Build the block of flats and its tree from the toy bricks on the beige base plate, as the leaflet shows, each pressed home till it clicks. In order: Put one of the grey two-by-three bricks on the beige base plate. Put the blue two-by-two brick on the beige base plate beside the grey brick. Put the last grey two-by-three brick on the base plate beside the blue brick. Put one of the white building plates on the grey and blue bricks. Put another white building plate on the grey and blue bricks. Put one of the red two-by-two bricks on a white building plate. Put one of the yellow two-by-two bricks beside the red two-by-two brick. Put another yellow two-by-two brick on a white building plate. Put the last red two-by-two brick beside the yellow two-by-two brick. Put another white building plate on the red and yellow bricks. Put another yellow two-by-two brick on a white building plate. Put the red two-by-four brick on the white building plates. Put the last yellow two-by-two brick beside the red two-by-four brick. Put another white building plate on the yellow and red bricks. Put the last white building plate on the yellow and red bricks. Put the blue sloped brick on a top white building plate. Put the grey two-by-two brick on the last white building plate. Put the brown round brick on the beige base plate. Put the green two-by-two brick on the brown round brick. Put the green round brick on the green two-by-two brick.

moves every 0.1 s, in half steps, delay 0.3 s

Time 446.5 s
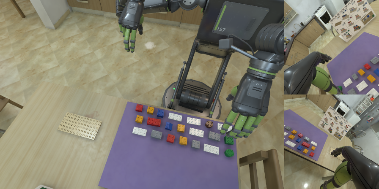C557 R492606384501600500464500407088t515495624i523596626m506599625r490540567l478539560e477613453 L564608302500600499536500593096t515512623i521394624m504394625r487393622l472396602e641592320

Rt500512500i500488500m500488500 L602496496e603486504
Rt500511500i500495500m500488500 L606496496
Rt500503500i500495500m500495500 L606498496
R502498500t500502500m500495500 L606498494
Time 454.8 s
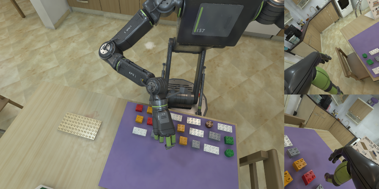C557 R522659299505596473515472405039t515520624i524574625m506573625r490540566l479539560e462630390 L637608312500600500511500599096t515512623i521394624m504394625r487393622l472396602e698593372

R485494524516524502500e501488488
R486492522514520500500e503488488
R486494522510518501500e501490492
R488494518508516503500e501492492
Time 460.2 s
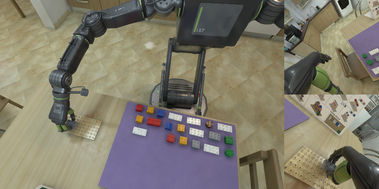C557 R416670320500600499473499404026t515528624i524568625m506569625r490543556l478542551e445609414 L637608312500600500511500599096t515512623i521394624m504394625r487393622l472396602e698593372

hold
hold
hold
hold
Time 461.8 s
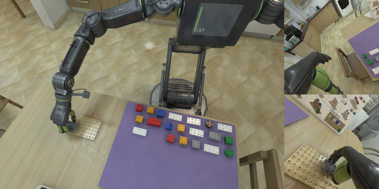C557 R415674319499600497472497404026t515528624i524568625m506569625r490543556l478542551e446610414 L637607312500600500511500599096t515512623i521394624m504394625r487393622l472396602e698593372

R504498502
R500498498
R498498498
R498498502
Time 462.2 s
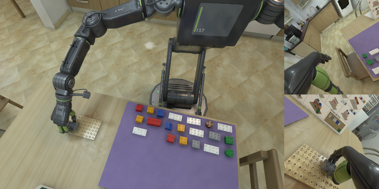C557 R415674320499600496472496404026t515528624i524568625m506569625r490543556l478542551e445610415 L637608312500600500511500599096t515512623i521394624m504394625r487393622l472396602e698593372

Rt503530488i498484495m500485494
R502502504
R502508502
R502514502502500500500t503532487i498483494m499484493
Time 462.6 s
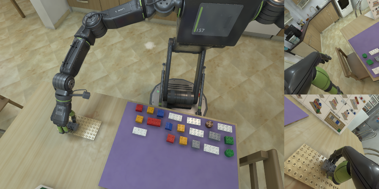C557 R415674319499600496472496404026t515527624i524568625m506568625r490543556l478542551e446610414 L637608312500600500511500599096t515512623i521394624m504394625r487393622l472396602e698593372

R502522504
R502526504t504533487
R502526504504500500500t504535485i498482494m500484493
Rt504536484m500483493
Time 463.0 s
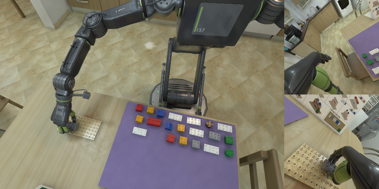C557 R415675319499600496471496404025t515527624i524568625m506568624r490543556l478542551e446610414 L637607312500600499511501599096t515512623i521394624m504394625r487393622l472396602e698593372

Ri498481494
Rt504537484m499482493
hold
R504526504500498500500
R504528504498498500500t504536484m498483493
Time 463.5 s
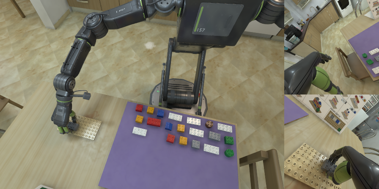C557 R415676319499600496471496404025t515528624i524567625m507568624r490543556l478542551e446611413 L637607313500600499511501599096t515512623i521394624m504394625r487393622l472396602e698593372

R504528504
Rt504535485i497482494m499483494
hold
hold
R502518504t502518495i499491498m500491498
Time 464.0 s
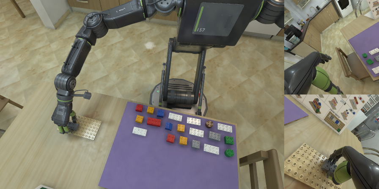C557 R415676319498600494471494404025t515528623i523568625m506568624r490543556l478542551e446611414 L638607313500600499511501599096t515512623i521394624m504394625r487393622l472396602e698593372

R502508504t500499500i501500500m499500500
R502502502t500497500i500502500m499501500
R502498502498500500500t500496500i500503500m500503500
R502494504t500493500i500505500m500505500r500499502l500499501
R502488504i500505500m501506500r500496504l500499503
R504480502t500496501i500501500m500502500r500499505l500499503
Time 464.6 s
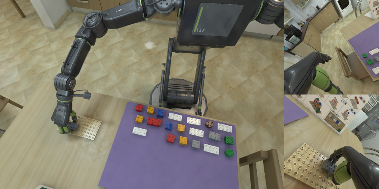C557 R415676319499600495471495404029t515526624i524570625m505570625r490543556l478542551e446611414 L637608312500600500511500599096t515512623i521394624m504394625r487393622l472396602e698593372

R510472501m500499500r500499503l501499506
R535468508i500499500r500501504
R564468515t500501500l500500503
R587478518502498500500r500500503l500500502
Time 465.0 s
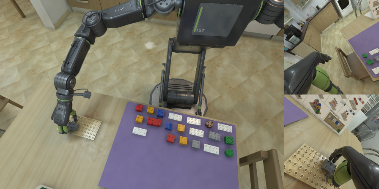C557 R415674320498600494471494404041t515519624i524575625m506576625r490541559l478541554e445609416 L637607312500600500511500599096t515512623i521394624m504394625r487393622l472396602e698593372

R601490520r500500502
R605496520502498500500
R605496520r500499501l501499501
R605494520502498498500r500499501
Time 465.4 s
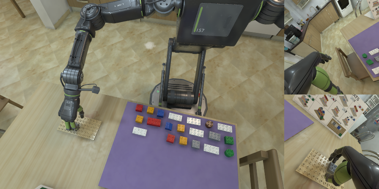C557 R428668322498600495472494404039t515519624i524574625m506574625r490541563l478540558e444604421 L637607312500600500511500599096t515512623i521394624m504394625r487393622l472396602e698593372

R605496520r500499501
R605496520
R605496520502498500500
R605496520502496500500
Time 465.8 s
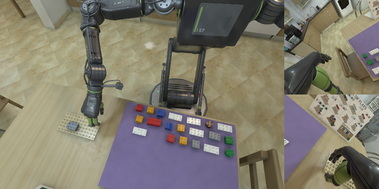C557 R454668326498600496474496404039t515520624i524574625m506574625r490540565l479539560e443602424 L637607312500600500511500599096t515512623i521394624m504394625r487393622l472396602e698593372

R607496520e507528471
R605496518502498498500
R603494518
R603496520502498500500
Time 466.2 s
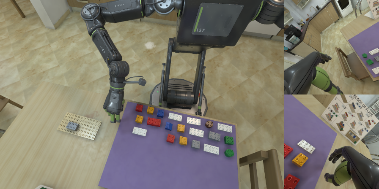C557 R474668330498600497475497403039t515520624i524574625m506574625r490540566l479539560e444606421 L637607312500600500511500599096t515512623i521394624m504394625r487393622l472396602e698593372

R603496520502496500500
R603496518
R597498519e543554437
R574502515502498500500
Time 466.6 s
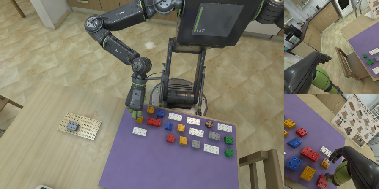C557 R497667334499600498476498403039t515520624i524574625m506574625r490540566l479539560e447616412 L637608312500600500511500599096t515512623i521394624m504394625r487393622l472396602e698593372

R552504510
R527506507
R509506505
R500504502
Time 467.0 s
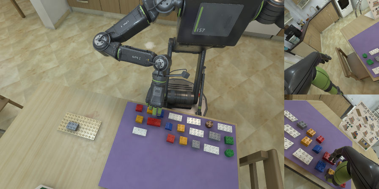C557 R517668337499600499478499402039t515520624i524574625m506574625r490540566l479539560e456627399 L637608312500600500511500599096t515512623i521394624m504394625r487393622l472396602e698593372

hold
hold
hold
hold
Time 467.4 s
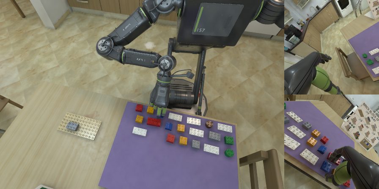C557 R521669338499600500478500402039t515520624i524574625m506574625r490540566l479539560e458630397 L637608312500600500511500599096t515512623i521394624m504394625r487393622l472396602e698593372

R498500502
hold
R498500502
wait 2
R498504498
R497510494
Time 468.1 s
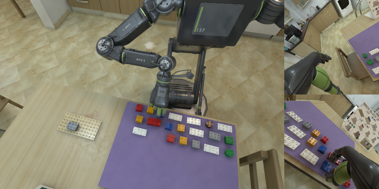C557 R521670338499600500478500402039t515520624i524574625m506574625r490540566l479539560e458630398 L637608312500600500511500599096t515512623i521394624m504394625r487393622l472396602e698593373

R497520492498500500500
R497528494t500506500i500495500m501495500
R498526498t500504500i500499500m500499500
R500516500t501517496i499492499m500493498r500500498l500500498
R500506502t500504500i500496500m500496500r500500501l500500499
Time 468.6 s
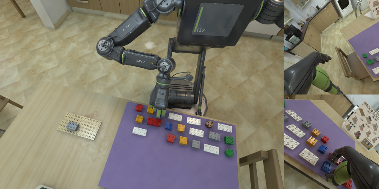C557 R520672336499600500478500402039t515520624i524574625m506574625r490540566l479539560e459631398 L637608312500600500511500599096t515512623i521394624m504394625r487393622l472396602e698593373

Rt500499500i500501500m500501501r500500501
Rt502515496i499493498m500494498r500500499l500501499
R500504502t504532488i498485496m499486495r500500497l500500498
Rt505541481i498480494m499481492l501500497
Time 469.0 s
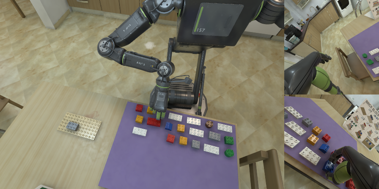C557 R520676336499600499478499402029t515526624i524570625m506569625r490540565l479539559e459632399 L637608312500600500511500599096t515512623i521394624m504394625r487393622l472396602e698593373

R498500502t505539482r500500497l501501497
R498490502t505540481i498479493m499480492r500500497l501501498
R496476502r500500497l500500498
R488452499t504539481r500500497l500500498
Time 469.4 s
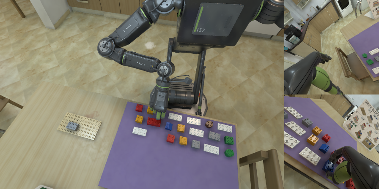C557 R520676336499600499478498402025t516528623i523569625m506569624r490540563l479539556e459632399 L637608312500600500511500599096t515512623i521394624m504394625r487393622l472396602e698593372

R475438495t504538482m500481492l500500498
R445456490t504536484i498481494m500482493r500501497l500501498
R416482484500502500500t503535485m500483493l500501498
R401498481t503534486i498482495
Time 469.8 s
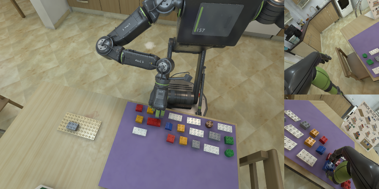C557 R519669335499600499478499402025t515528624i524569625m505568624r490540559l479540554e458630399 L637608312500600500511500599096t515512623i521394624m504394625r487393622l472396602e698593372

R399504482500502500500t503533486r499501499l500501499
R399506482i498483495m499484494
R401506479498502500500t503532487r499501499
R401504479498504500500t503531488i498484495r500502499
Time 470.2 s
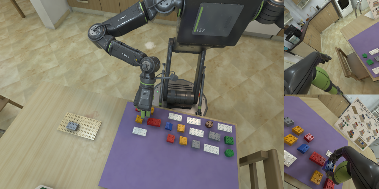C557 R500665332499600499477499403025t515528624i524569625m507569624r491541557l479541551e450620407 L637608312500600500511500599096t515512623i521394624m504394625r487393622l472396602e698593373

R401506481m499485494
R401506481500502500500t503530488
R401504479
R401504479498502500500
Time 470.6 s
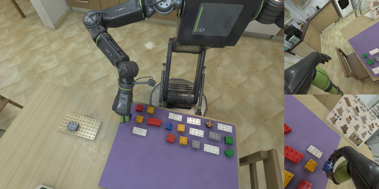C557 R478667327499600498475498403026t515528624i524568625m507569625r490542556l478542551e445610417 L637608312500600500511500599096t515512623i521394624m504394625r487393622l472396602e698593373

R401506481
R401506481500502500500
R403504479
R407504479498502500500e502504482
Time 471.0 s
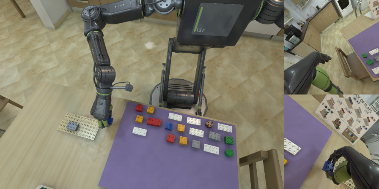C557 R456668323500600498474498403026t515528624i524568625m506569625r490543556l478542551e444606420 L637608312500600500511500599096t515512623i521394624m504394625r487393622l472396602e698593373

R411504482
R432506488500502502500
R457508491500502502500
R479506496
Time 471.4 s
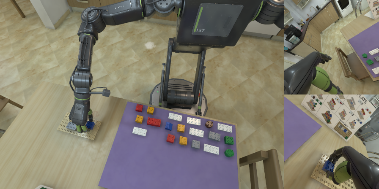C557 R434670318500600497473497404026t515528624i524568625m506569625r490543556l478542551e444607418 L637608312500600500511500599096t515512623i521394624m504394625r487393622l472396602e698593372

R492504501t504530488
hold
hold
hold
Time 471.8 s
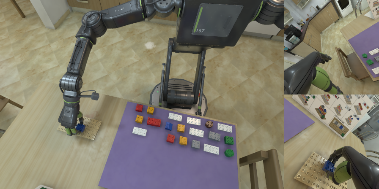C557 R425672316500600497472497404026t515528624i524568625m506569625r490543556l478542551e445609414 L637607312500600500511500599096t515512623i521394624m504394625r487393622l472396602e698594372

hold
hold
R504496502
hold
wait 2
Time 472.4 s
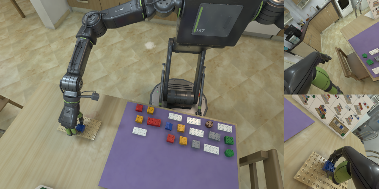C557 R425672316500600497472497404026t515528624i524568625m506569625r490543556l478542551e445609414 L637608312500600500511500599096t515512623i521394624m504394625r487393622l472396602e698594372

R496502502498498500500
R493504505498498502500
R495506505
R498504502
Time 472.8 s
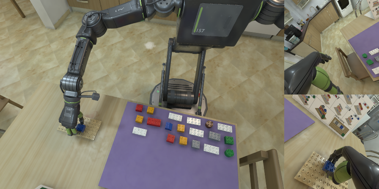C557 R425672316499600497472497404026t515528624i524568625m506569625r490543556l478542551e445609414 L637608312500600500511500599096t515512623i521394624m504394625r487393622l472396602e698594372

R500502502
R500500502
R502498504
R504498504
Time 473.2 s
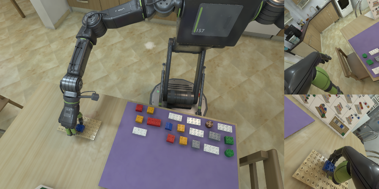C557 R424674317499600497473496404026t515528624i524568625m506569625r490543556l478542551e445610414 L637608312500600500511500599096t515512623i521394624m504394625r487393622l472396602e698594372

R502498502
R502498498
R500498500
R496498502t505531488i497484495m499484494
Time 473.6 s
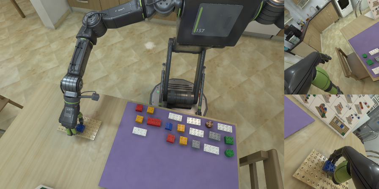C557 R424674317499600497473496404026t515528624i524568625m506569625r490543556l478542551e445610415 L637608312500600500511500599096t515512623i521394624m504394625r487393622l472396602e698594372

R498500504
R502502504
R502508502
R502514502
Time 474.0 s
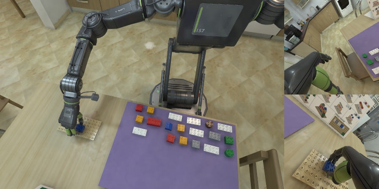C557 R424674317499600497473496404026t515528624i523569625m506568625r490543556l478542551e446610414 L637608312500600500511500599096t515512623i521394624m504394625r487393622l472396602e698594372

R502518502
R502524504
Rt505532487i499483495m500484493
R502518504504500498500
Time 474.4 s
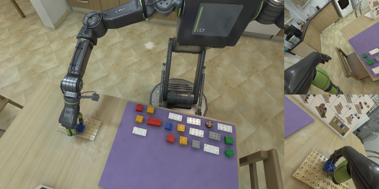C557 R424675317498600496473495404026t515528624i523568625m506568624r490543556l478542551e446610414 L637607312500600499511501599096t515512623i521394624m504394625r487393622l472396602e698594372

Rt505533486i498483495m499483493
hold
Rt503526491i498487497m499487496
R502512504t501509498i500495499m501495499
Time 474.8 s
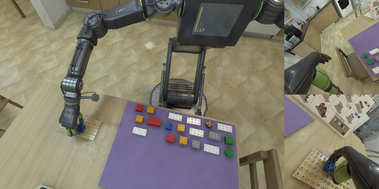C557 R424675317499600496472496404025t516528624i524568625m507568624r490543556l478542551e446611414 L637607312500600499511501599096t515512623i521394624m504394625r487393622l472396602e698594372

R502504504t501499500i501501500m501501500
R502502502t501497500i501503500m501503500
R502498502500500500500t500495500i500505500m500504500
R502494502t500493500i500506500m500506500r500498504l500500503
R500490502i500502500m500503500r500499504l500499503
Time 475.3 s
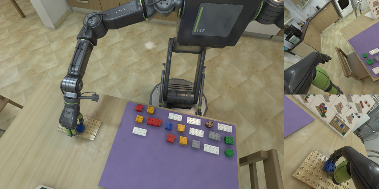C557 R424675317499600497473497404028t515527624i523569625m507569625r490543556l478542551e446611414 L637608312500600500511500599096t515512623i521394624m504394625r487393622l472396602e698594372

R502480502t500497500m500500501r500498507l501498506
R510470503l500499503
R536466500r500500503l500500503
R566470498r500500502l500500502
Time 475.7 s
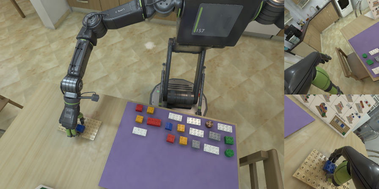C557 R424675317499600497473497404040t515520624i524575625m507575625r490541559l478541553e446611414 L637608312500600500511500599096t515512623i521394624m504394625r487393622l472396602e698594372

R590480497r500500502
R602490498500502500500
R608496497r500500501l501500501
R608496495
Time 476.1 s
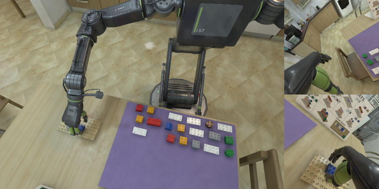C557 R432669316499600497473497404040t515519624i524574625m507573626r490541564l478540558e445608416 L637607312500600500511500599096t515512623i521394624m504394625r487393622l472396602e698594372

R608496495500500500500l500499501
R608496495
R606498498e516526462
R606496498e521528455
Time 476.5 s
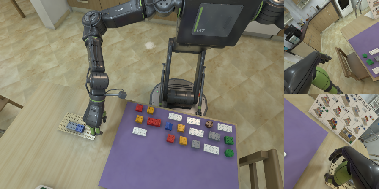C557 R455668315499600497472497404040t515519624i524574625m507573626r490541566l479540559e445610414 L637608312500600500511500599096t515512623i521394624m504394625r487393622l472396602e698594372

R608494495e526534451
R608496495500502500500e532538446
R606498498
R606496498
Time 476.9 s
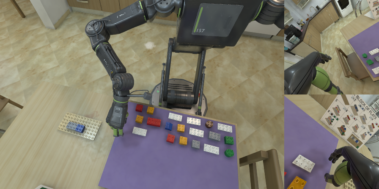C557 R479668314499600497472497404040t515519624i524574625m507573626r490541566l478539560e449616407 L637607312500600500511500599096t515512623i521394624m504394625r487393622l472396602e698593372

R606496496
R606496496
R606496496e563528434
R606496496e569524436
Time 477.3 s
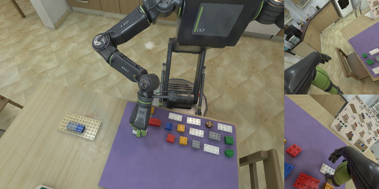C557 R502668313499600498471498404040t515519624i524574625m507573626r490541566l478539560e457625394 L637608312500600500511500599096t515512623i521394624m504394625r487393622l472396602e698593372

R606498498e575522439
R606498498502502498500
R604496496
R604498498500500500500
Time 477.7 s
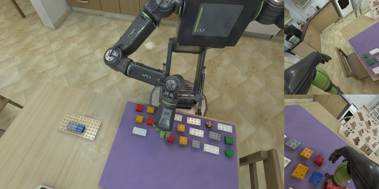C557 R526668311499600498471498404040t515519624i524574625m507573626r490541566l478539560e471632380 L637608312500600500511500599096t515512623i521394624m504394625r487393622l472396602e698593372

R604498498
R604496496e592500461
R602496496e593494465
R596498497e590496475
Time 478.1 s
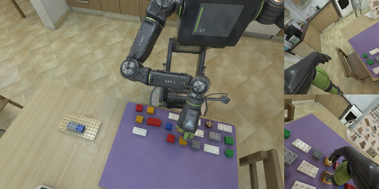C557 R550668310499600500470499405040t515519624i524574625m507573626r490541566l478539560e490636368 L637608312500600500511500599096t515512623i521394624m504394625r487393622l472396602e698593372

R576502499500502498500e573498485
R552504500
R526506501
R508506501
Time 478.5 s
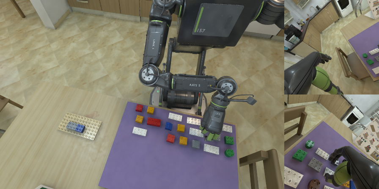C557 R573668309499600500470500405040t515519624i524574625m507573626r490541566l478539560e510636361 L638608312500600500511500599096t515512623i521394624m504394625r487393622l472396602e698593372

hold
hold
hold
hold
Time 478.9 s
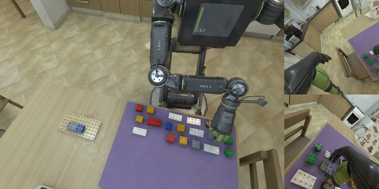C557 R580669308500600500469500405040t515519624i524574625m507573626r490541566l478539560e517636360 L637608312500600500511500599096t515512623i521394624m504394625r487393622l472396602e698593372

hold
R496498502
R494498503
hold
R498498502
hold
